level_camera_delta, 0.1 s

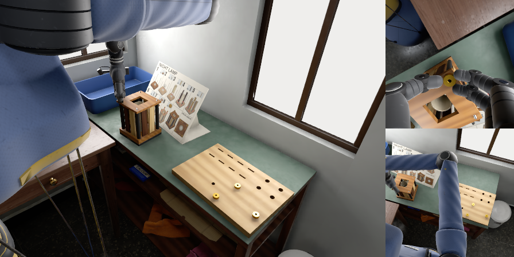R -310 646 1177, 0 100 0, -24 0 97, 18, tips 0 -24 159, 15 17 161, -15 16 161. Camera 1611, 3 56 83, 100 -5 0

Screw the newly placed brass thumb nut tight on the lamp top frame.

R499500499500451500511t500495500i500507500m500509500
